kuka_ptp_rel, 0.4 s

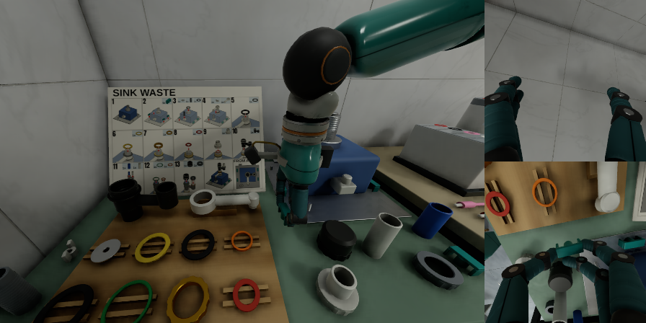R joints 75 72 -80 130 70 -74 110, 343 -220 56, 0 -1 -100, 86 -52 1, 18, tips 0 -18 143, 12 31 147, -12 2 139. L joints 164 -17 43 59 98 103 -166, 357 34 902, 91 40 -9, 0 -22 -97, 126, tips 0 75 145, 12 -74 147, -12 -74 147. Torso joints 449. Base. Head -27 29. Camera 186 -42 284, 78 -40 -48, -46 -89 0

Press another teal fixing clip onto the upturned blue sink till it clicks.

R: PTP_REL {A1 6.54, A2 10.79, A3 4.35, A4 4.55, A5 12.13, A6 -2.24, A7 -5.83}
R: GRIP(3.0)
L: PTP_REL {A1 0.28, A2 0.09, A3 0.00, A4 -0.33, A5 0.03, A6 0.05, A7 0.15}
